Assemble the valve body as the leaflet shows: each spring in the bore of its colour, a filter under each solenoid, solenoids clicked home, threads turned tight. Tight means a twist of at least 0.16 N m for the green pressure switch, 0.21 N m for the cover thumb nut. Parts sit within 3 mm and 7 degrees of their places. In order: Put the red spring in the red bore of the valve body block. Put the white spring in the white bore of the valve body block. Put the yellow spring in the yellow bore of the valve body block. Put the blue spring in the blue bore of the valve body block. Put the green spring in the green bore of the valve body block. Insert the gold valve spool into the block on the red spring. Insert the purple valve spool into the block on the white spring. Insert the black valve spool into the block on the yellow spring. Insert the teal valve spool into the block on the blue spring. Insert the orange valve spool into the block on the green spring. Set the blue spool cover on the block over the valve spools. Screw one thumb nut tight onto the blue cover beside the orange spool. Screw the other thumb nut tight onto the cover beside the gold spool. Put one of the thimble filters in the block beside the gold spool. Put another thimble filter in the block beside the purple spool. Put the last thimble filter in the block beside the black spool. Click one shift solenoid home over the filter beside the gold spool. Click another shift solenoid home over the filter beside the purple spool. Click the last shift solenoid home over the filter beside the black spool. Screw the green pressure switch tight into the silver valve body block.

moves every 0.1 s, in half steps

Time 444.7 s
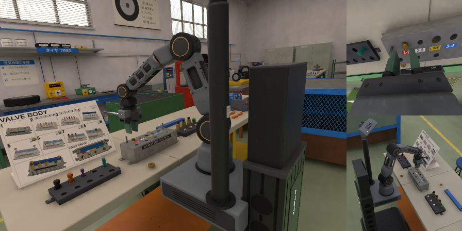C514 R447571470499600500566500575025e516483437

R462486453
R446504431
R439518419
R437522417
R434524417
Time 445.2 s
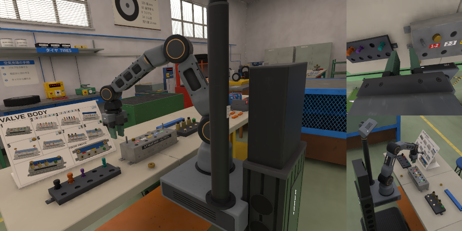C514 R433572451500600500567500575025e507485434

R434526417
R436526416
R436526416
R437528417
R439534421
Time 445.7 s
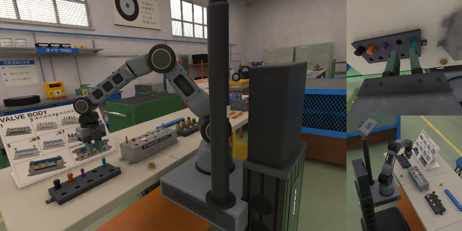C514 R416580429500600501567499575025e492493427

R451542438
R465550455
R480550477
R494544495
R501526501
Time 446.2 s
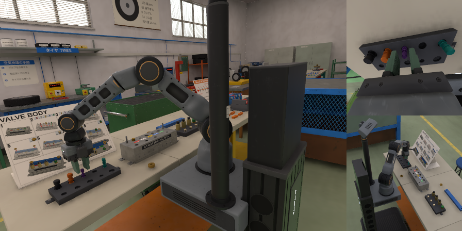C514 R408592418500600501567499575025e482502423

hold
R500500500
hold
R500500500500500500474
hold
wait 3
